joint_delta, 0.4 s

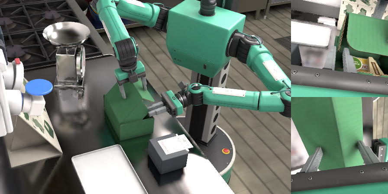R joints 119 13 -113 73 -46 86 -5, 623 -16 162, -18 12 -98, -81 54 22, 81. L joints 91 48 -100 123 2 -41 91, 639 76 111, 82 -54 -19, -55 -83 1, 16. Torso joints 527. Base. Camera 1703 711 1115, -68 -42 -60, -56 83 5

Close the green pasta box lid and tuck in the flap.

R498500499499499499498499 L608544406462630724394493 B500500500
